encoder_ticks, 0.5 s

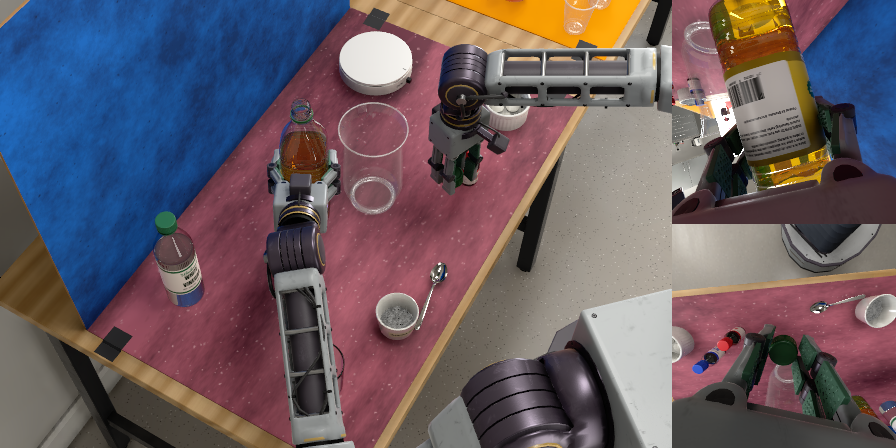R joints 94 -2 -101 65 -82 82 -137, 584 139 184, 0 -1 -100, -39 92 -1, 34. L joints -6 35 12 117 51 -43 -12, 635 379 218, 91 -26 -33, 27 96 1, 75. Torso joints 343. Camera -356 546 1527, 55 -12 -83, -25 -97 -3
3119,2025,897,2791,1117,2976,492,34,1983,2441,2180,3382,2623,1558,1907,75,343

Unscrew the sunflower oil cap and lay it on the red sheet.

3025,1998,835,2741,1062,2887,525,0,2109,2331,2143,3274,2357,1550,2032,71,343
